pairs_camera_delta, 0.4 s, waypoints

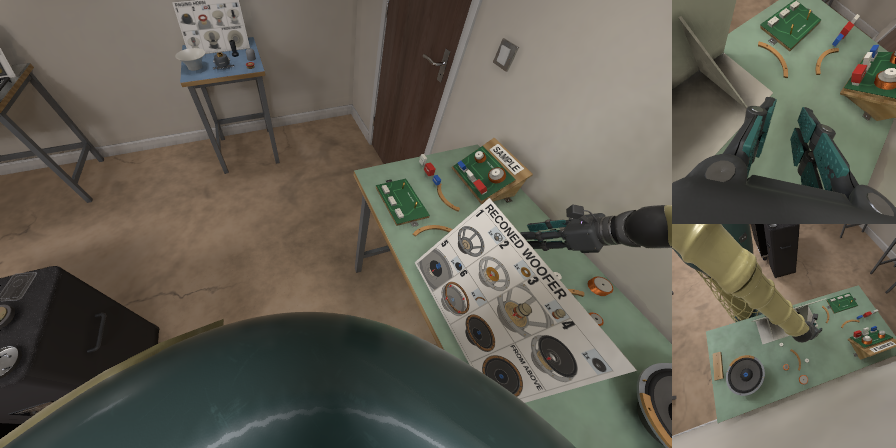R 539 32 764, -41 11 91, 75 -53 40, 32. Base. Camera 807, 0 -60 -80

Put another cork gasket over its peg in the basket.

position x=-63 y=-112 z=+105 rotation rx=-2.4 ry=+7.6 rz=+7.0 | base forward=+0 left=+0 turn_left=+0.0
